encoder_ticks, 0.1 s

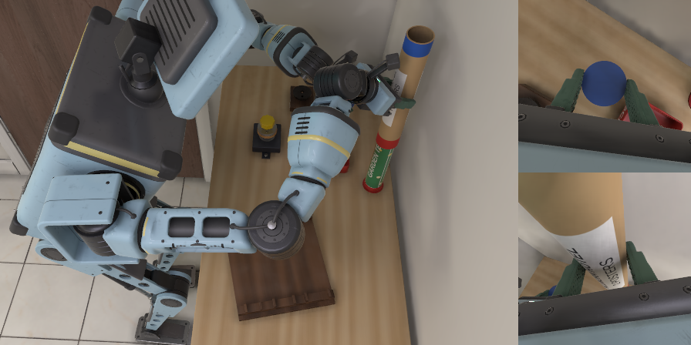R joints 127 10 -72 82 -126 68 -134, 666 70 359, 75 40 -53, 47 -88 0, 52. L joints 90 44 -56 110 -139 101 67, 587 279 108, 47 22 -85, 33 -94 -6, 54. Torso joints 362. Base. Camera 386 -738 1199, -2 57 -82, 100 4 0
3495,2159,1233,2978,609,2825,528,52,3072,2545,1416,3298,471,3203,2806,54,362,0,0,2048

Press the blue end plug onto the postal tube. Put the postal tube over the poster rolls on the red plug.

3443,2177,1200,3021,556,2796,569,42,3072,2544,1417,3297,470,3203,2806,44,362,0,0,2048
